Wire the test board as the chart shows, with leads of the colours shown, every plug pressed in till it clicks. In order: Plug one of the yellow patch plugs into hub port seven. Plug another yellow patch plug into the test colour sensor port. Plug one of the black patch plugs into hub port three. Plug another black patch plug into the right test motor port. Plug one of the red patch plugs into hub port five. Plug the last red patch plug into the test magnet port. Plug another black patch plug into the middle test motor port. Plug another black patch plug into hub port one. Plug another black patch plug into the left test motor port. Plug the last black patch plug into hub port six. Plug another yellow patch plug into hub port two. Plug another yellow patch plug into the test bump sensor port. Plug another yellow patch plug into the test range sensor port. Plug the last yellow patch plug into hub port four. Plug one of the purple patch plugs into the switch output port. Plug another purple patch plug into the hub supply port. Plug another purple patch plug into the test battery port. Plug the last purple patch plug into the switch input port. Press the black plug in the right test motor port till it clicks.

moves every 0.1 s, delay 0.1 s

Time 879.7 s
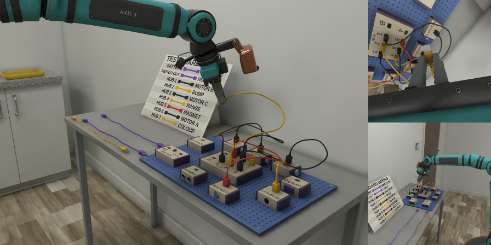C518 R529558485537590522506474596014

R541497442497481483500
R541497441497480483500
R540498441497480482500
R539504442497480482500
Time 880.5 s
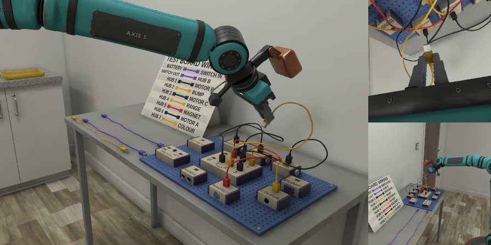C518 R556563448555574538454489588014

R531550464497483485500
R535553476498487488500
R538553487498491492500
R533547497499495495500
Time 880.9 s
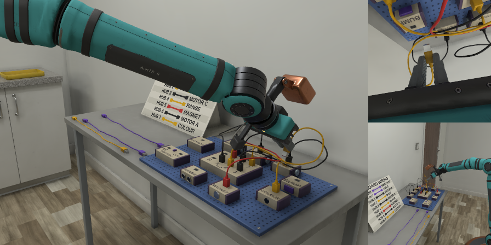C518 R567579439558568545440498580014

R525539502
R514524503
hold
hold
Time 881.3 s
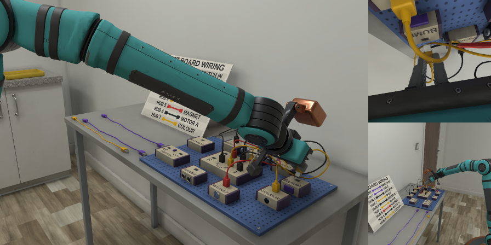C518 R574590439559567546438500578014

hold
R499499500
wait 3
R499499499500500500506
R498501499
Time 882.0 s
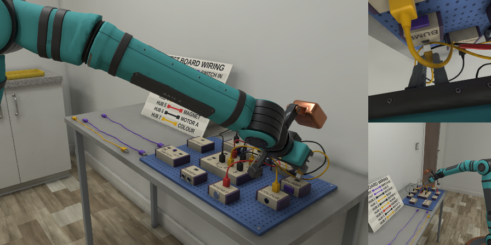C518 R574590440559567546438500578014

R498502498
R498503499
R498502499
R498502499500500500506
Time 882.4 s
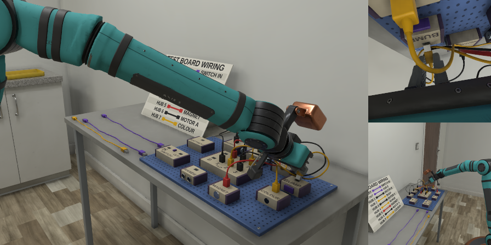C518 R574591439559567546438500578014

R496502497
R494503495
R492503494
R491502494
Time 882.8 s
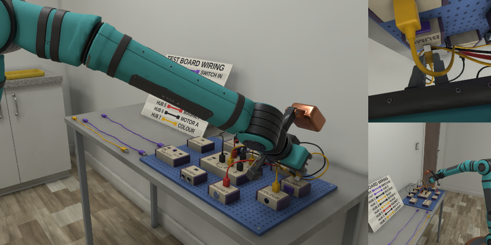C518 R573592439559566546438500578014

R493502495
R497502498499500501506
R499502500
R500503500
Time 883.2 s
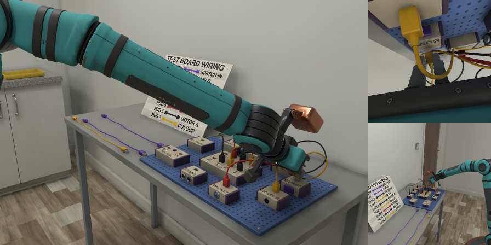C518 R571592438559566546438500578014

hold
R500503500
hold
hold
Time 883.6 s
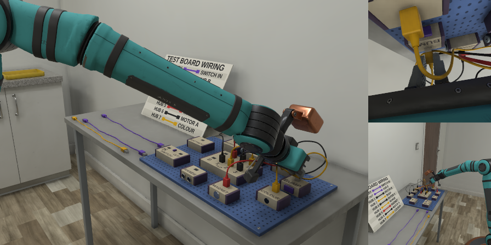C518 R571592437559567546438500578014

R500504501500500500490
R500506501
R501509501
R502512502
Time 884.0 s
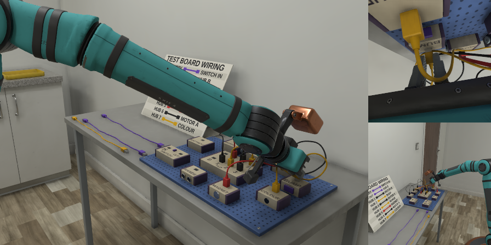C518 R571593437559566546438500578014

hold
hold
R500509501
R500507501
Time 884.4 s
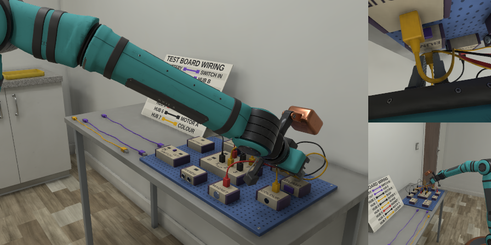C518 R571593438560565547438500578014

R500506500
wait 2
R499503501501500500500
R499501500502500498500
R500507501502500497500
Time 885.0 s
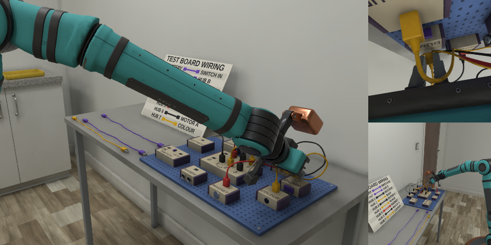C518 R571593437560565547438500578014

R501513502
R502514502
R502513502500500501500
R501510501
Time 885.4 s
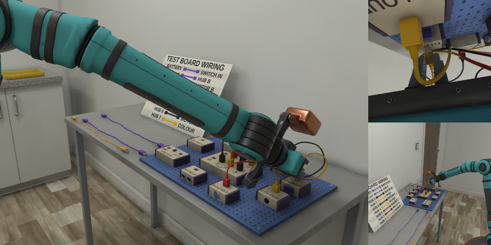C518 R571593438562561549438501579014

R500507500
R499506500
hold
hold
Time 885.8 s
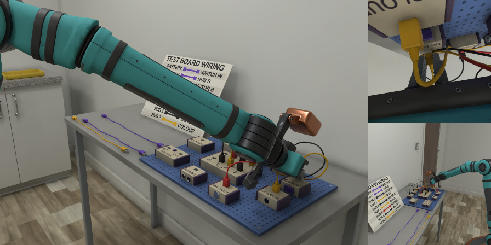C518 R571593438562561549438500578014

R500503501495500506500
R501501502492500510500
R501506502492500510500
R502512502
R502513502
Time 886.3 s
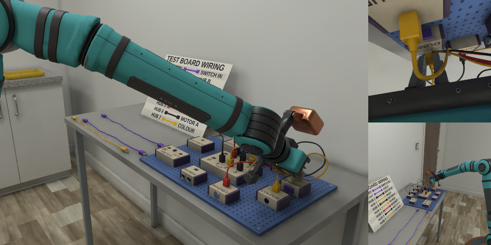C518 R572593438557568545438500578014

hold
R501510502
R501507501
R500506501
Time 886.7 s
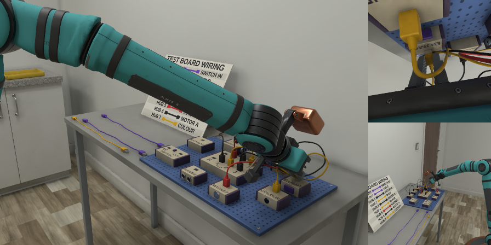C518 R572593438557569545438500578014

hold
hold
R499503501504500496500
R499501501508500491500
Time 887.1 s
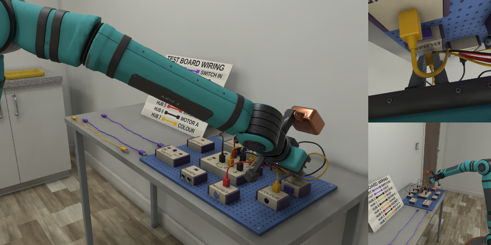C518 R572593438557569545438500578014

R500507501508500490500
R502512502
R502513502
hold
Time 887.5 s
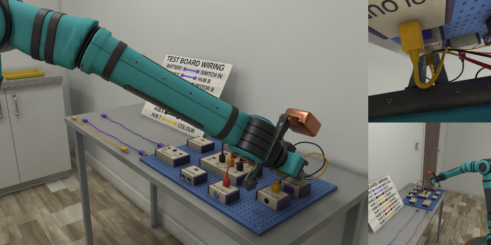C518 R571594437563560550438500579014

R501509502
R501506501
R500505501
hold
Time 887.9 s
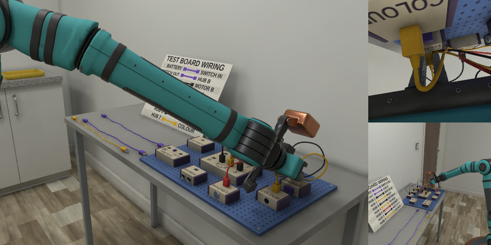C518 R571594437564559550438500578014

hold
R500502500
R499499500
hold
R499499500500500501510
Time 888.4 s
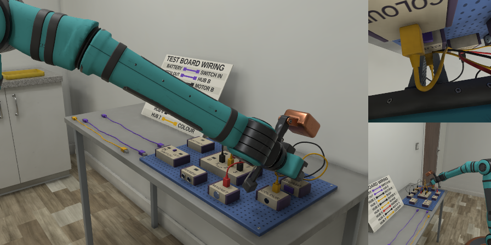C518 R571594438563559550438500578014

R499499500500500500505
hold
hold
R498497499500500501500
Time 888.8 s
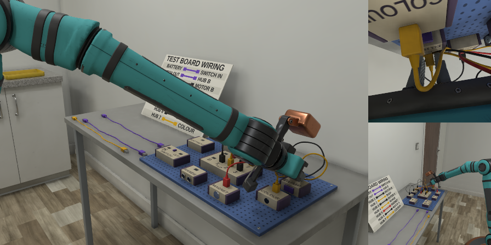C518 R572594438563560550438500579019

R499496500498500503500
R499495500497500504500
R499495500496500504500
hold
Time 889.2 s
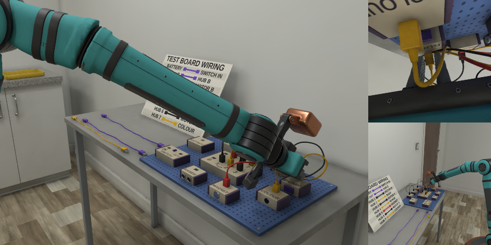C518 R571594438561563548438500579019

hold
hold
hold
R499498500500500500481
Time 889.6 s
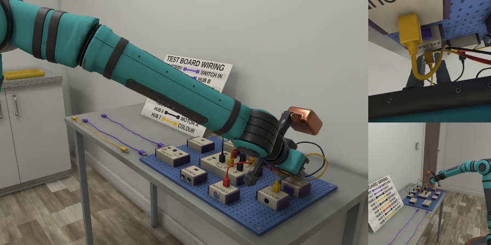C518 R571593438560565547438500579019

hold
hold
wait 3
R499500499
R499502500
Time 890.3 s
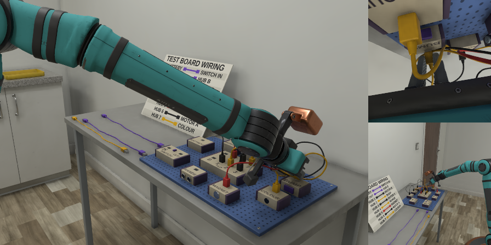C518 R571593438560565547438500579014

R500506500
R501509501
R501510501
R501508501
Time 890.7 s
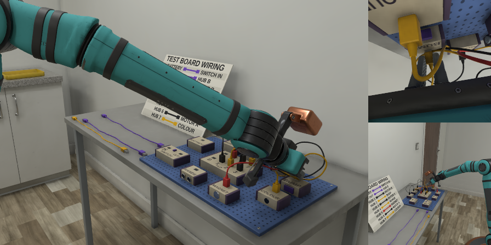C518 R571594438561564547438500579014

R500502500
R499500500500500500500
R499499500
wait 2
R499499500500500500510
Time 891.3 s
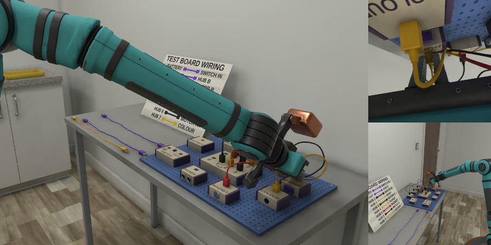C518 R571594438560564547438500579014

R499499500500500500508
hold
hold
R496492497
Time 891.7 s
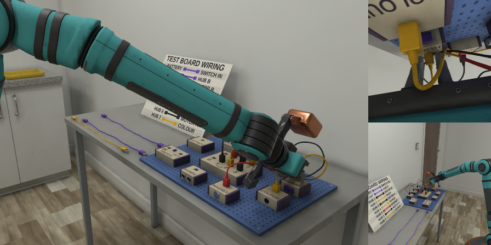C518 R571595438560564547438500579022

R490483492
R486467489499499500500
R486449489498498500500
R487435493496496500500
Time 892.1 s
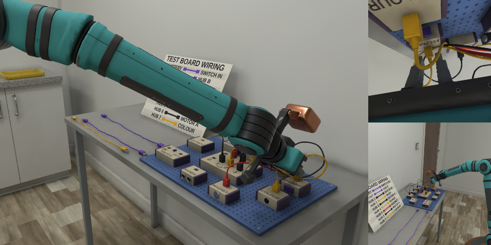C518 R569589436560564547438500578022

R485429498492493501500
R475435507488489502500
R462448517484486502500
R449465526481484502500
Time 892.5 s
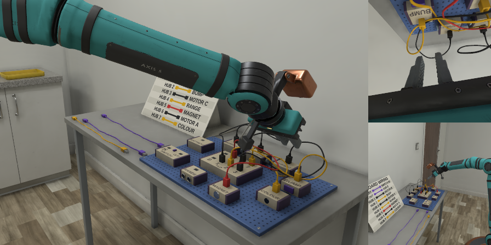C518 R562567437554570546430507571022

R441480533480482502500
R437491536480482502500
R436497537480482503500
R436499538480482503500
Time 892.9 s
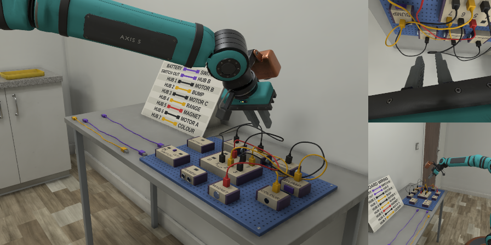C518 R546563446546579540419519556022

R435498538480482503500
R435498538480482503500
R435499538480482503500
R435499538480482503500
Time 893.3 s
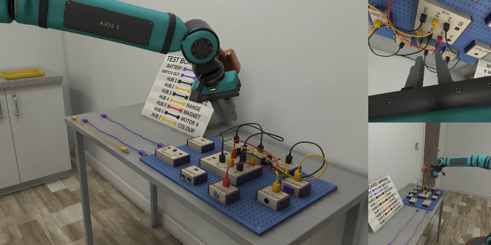C518 R526563458537588529410526534022

R435499538480482503500
R435499538480482503500
R435498538480482503500
R435499538481482503500
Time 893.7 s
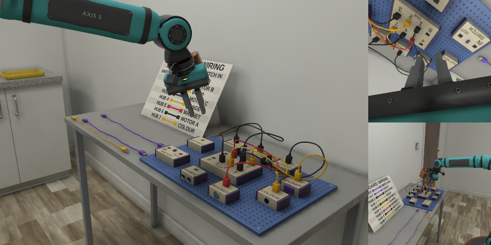C518 R507563470530594515405529510022

R435499538481482503500
R435499538480482503500
R435499539480482503500
R435500539480482503500
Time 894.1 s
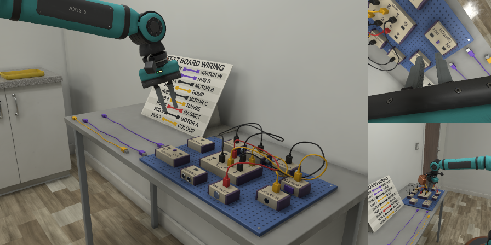C518 R484563484526597497405525482022

R435503539480482503500
R437511537480482503500
R440522535480482504500
R446535532480482504500
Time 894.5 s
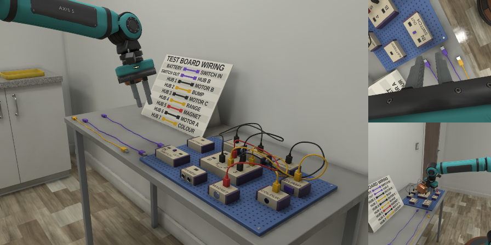C518 R467564494526595483409518462022

R454548527481483504500
R463558522483484503500
R472566516486487502500
R479563512490491502500
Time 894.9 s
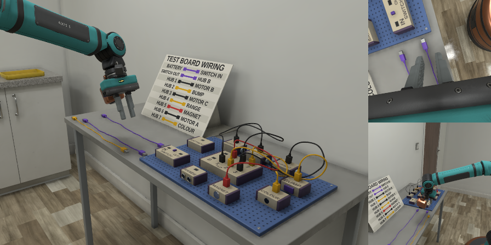C518 R453579503527591469417505444022

R484555508
R488538506
R493522502
hold
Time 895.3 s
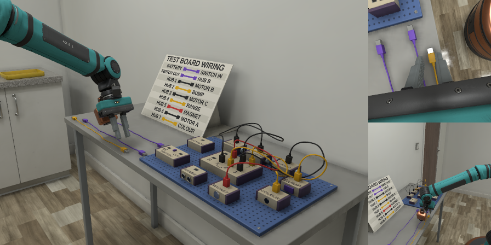C518 R449596506528589464421500439022

hold
hold
hold
R499509500500499500500
R499519501
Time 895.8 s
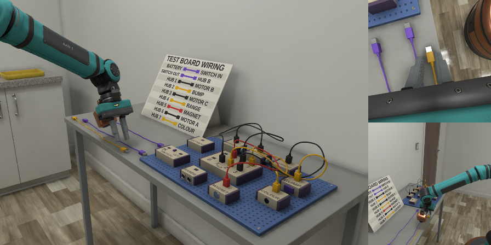C518 R448597506528589464421500439022

R499524501
R500521501500499500500
R499513499
R499506499
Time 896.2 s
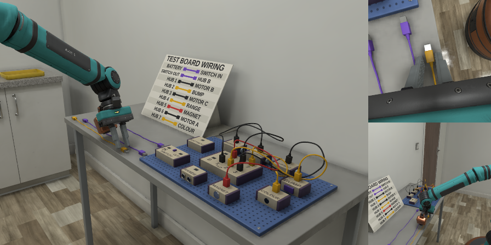C518 R448604506528589464422500438022

hold
R499499500500500500478
hold
hold
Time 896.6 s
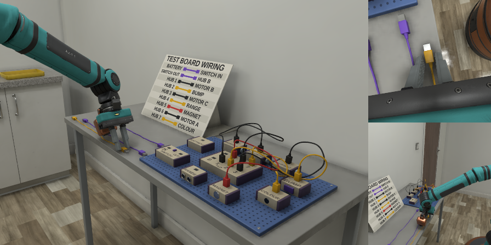C518 R448605506528589464422500438015

hold
R500497499
R500486498
R502472497501500500500
R506455491503500499500
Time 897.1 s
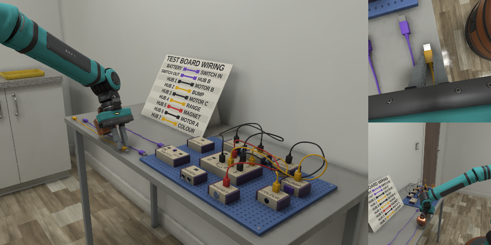C518 R448602506528589464422500438014

R512444483506500499500
R519439475510500498500
R524439469514501498500
R530449461518501498500
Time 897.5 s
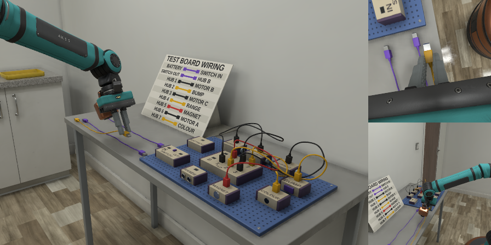C518 R452587501529591471422505438014

R535461454521502497500
R540475448522503497500
R543485445523504497500
R544491443523504497500
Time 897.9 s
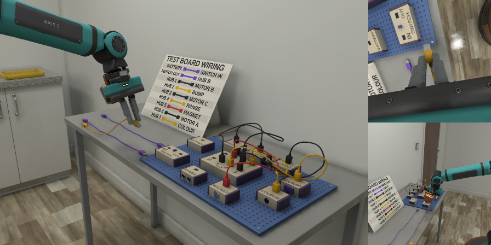C518 R465575485530595494420522444014

R545494443523505497500
R544495442523506497500
R545495442523507497500
R545495442523508497500
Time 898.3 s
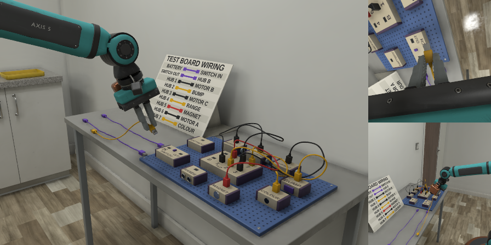C518 R477574470532594513418535454014

R546496441522509498500
R546496441522509498500
R545497443522510499500
R539500454522511499500
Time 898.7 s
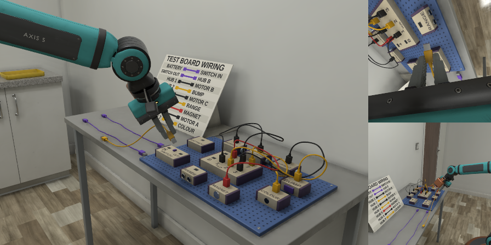C518 R493572449536586535415546474014

R531504467522512499500
R518505484522513500500
R508505496522513500500
R501504504522514501500
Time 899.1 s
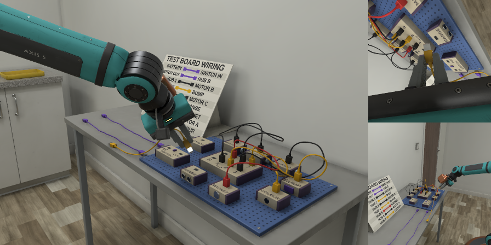C518 R501574442541577548413550494014

R499504506522514502500
R499504507522515503500
R500504507522515503500
R500505507521516504500
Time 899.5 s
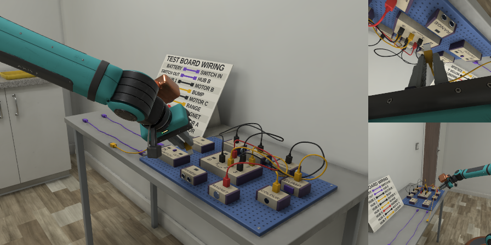C518 R501575444548566558413546519014

R501505507520517504500
R502505506519517505500
R502506506519518506500
R503506505518518506500
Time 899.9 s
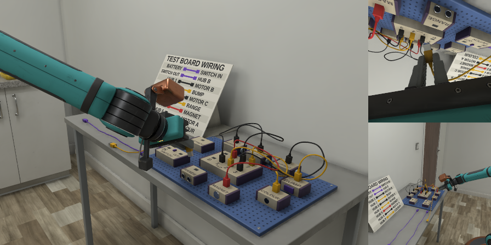C518 R502577446556555562417535544014

R503507505518518507500
R504507505517518508500
R505508506517518509500
R507511508516518509500
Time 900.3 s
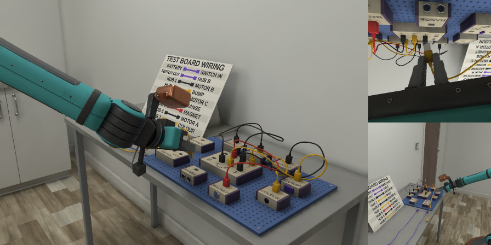C518 R504580448565547560427515567014

R508515511514517509500
R508521513510512507500
R507525512505507504500
R505519509
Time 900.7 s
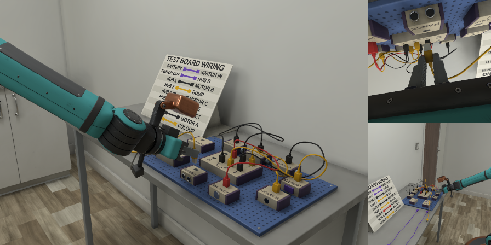C518 R506585451569546556437501578014

hold
hold
hold
hold
R499502500
